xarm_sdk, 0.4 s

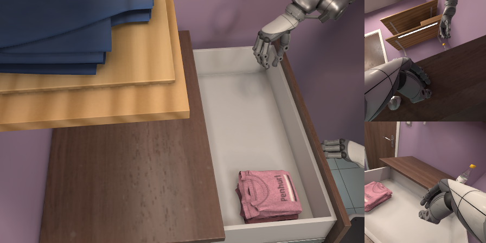R 590 -340 274, 1 28 -96, 94 32 10, 13, tips 16 36 134, 25 65 135, 6 65 135, -11 66 131. L 421 -156 70, 79 -19 -58, -60 -12 -79, 13, tips 16 -35 134, 25 -65 135, 7 -64 135, -11 -66 131. Base. Camera 827 622 1150, 2 -63 -77, -100 -4 1
right.set_servo_cartesian([590.4, -340.2, 273.5, 174.2, -15.0, 110.0])
right.set_gripper_position(107)
right.move_thumb(16.2, 36.1, 134.3)
right.move_index(24.7, 65.4, 135.1)
right.move_middle(6.4, 65.4, 135.3)
right.move_ring(-11.3, 65.8, 131.4)
left.set_servo_cartesian([420.5, -156.0, 70.1, -126.3, -12.2, -94.5])
left.set_gripper_position(106)
left.move_thumb(16.1, -35.5, 134.4)
left.move_index(25.1, -64.8, 135.3)
left.move_middle(6.5, -64.4, 134.8)
left.move_ring(-11.3, -66.0, 131.2)
base.move(0.0, 0.0, 0.0)

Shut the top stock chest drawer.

right.set_servo_cartesian([589.9, -340.3, 273.8, 174.2, -15.0, 110.1])
right.set_gripper_position(109)
right.move_thumb(15.9, 36.3, 134.3)
right.move_index(24.7, 65.5, 135.1)
right.move_middle(6.5, 65.2, 135.2)
right.move_ring(-11.4, 66.4, 131.5)
left.set_servo_cartesian([444.4, -152.6, 70.0, -126.3, -12.3, -94.5])
left.set_gripper_position(112)
left.move_thumb(15.9, -35.4, 134.4)
left.move_index(25.5, -65.5, 135.6)
left.move_middle(6.6, -65.7, 135.5)
left.move_ring(-11.3, -65.8, 131.8)
base.move(-0.1, 0.0, 0.0)
